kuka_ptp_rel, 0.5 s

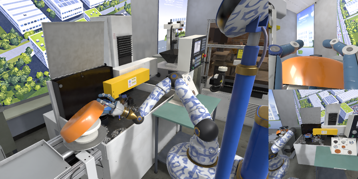R joints 37 56 65 125 -43 -75 94, 579 241 554, 64 57 51, 77 -48 -43, 49, tips 0 -32 146, 28 16 146, -30 17 147. Torso joints 559. Base. Camera -100 743 947, 59 -71 -38, -78 -63 -4

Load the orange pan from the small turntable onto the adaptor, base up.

PTP_REL {A1 1.51, A2 -11.29, A3 7.29, A4 -6.79, A5 12.93, A6 19.11, A7 5.85}
GRIP(36.8)
SET_middle({middle_x 1.9, middle_y -0.7, middle_z -0.7})
